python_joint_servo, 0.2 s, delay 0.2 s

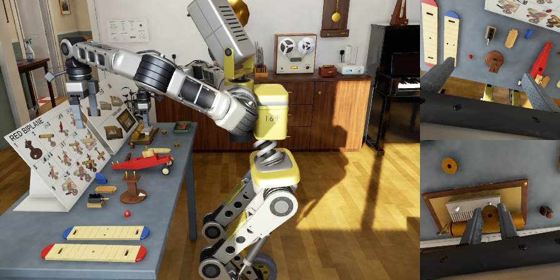R joints 98 62 -104 86 -86 83 -161, 476 -385 78, 0 0 -100, -6 100 0, 25. L joints 128 30 -115 68 -59 99 -147, 511 214 306, 0 0 -100, 0 -100 0, 110. Torso joints 309. Base. Camera 98 1184 612, 4 -93 -37, -100 -3 -3
right.servo_j([1.707, 1.091, -1.814, 1.500, -1.500, 1.454, -2.808])
right.gripper.move(0.025)
left.servo_j([2.232, 0.525, -1.999, 1.189, -1.027, 1.725, -2.559])
left.gripper.move(0.110)
torso.move(0.309)
base.move(0.000, 0.000, 0.000)

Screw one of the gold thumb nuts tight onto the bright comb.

right.servo_j([1.675, 1.090, -1.819, 1.497, -1.512, 1.418, -2.808])
right.gripper.move(0.012)
